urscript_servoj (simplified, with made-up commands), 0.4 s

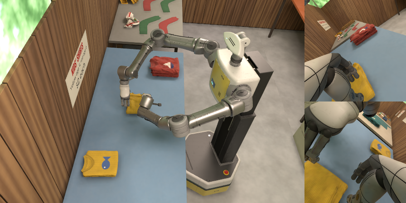R joints 74 55 -85 88 109 -47 -41, 684 -206 108, -3 -11 -99, 20 97 -12, 37, tips 14 24 134, 25 78 135, 7 77 135, -11 78 132. L joints 78 25 -95 75 -48 34 115, 544 -146 101, -3 -12 -99, 18 98 -12, 37, tips 14 -24 134, 25 -77 135, 6 -77 135, -12 -78 131. Torso joints 745. Base. Camera 877 1109 1590, -19 -64 -74, -97 23 4
right: servoj([1.2984, 0.9518, -1.4765, 1.5310, 1.9093, -0.8271, -0.7162])
right: rq_move(164)
right: set_thumb([0.014, 0.024, 0.134])
right: set_index([0.025, 0.078, 0.135])
right: set_middle([0.007, 0.077, 0.135])
right: set_ring([-0.011, 0.078, 0.132])
left: servoj([1.3620, 0.4343, -1.6645, 1.3039, -0.8413, 0.5950, 2.0020])
left: rq_move(165)
left: set_thumb([0.014, -0.024, 0.134])
left: set_index([0.025, -0.077, 0.135])
left: set_middle([0.006, -0.077, 0.135])
left: set_ring([-0.012, -0.078, 0.131])
set_torso([0.745])
set_base([0.000, 0.000, 0.0000])

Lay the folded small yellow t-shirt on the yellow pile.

right: servoj([1.2759, 0.8830, -1.5373, 1.5079, 1.8548, -0.7566, -0.6775])
right: set_thumb([0.014, 0.025, 0.134])
right: set_ring([-0.011, 0.077, 0.132])
left: servoj([1.2913, 0.3561, -1.6551, 1.1789, -0.8263, 0.6104, 1.9073])
left: set_ring([-0.012, -0.077, 0.131])
set_torso([0.742])
set_base([0.000, 0.000, 0.0003])
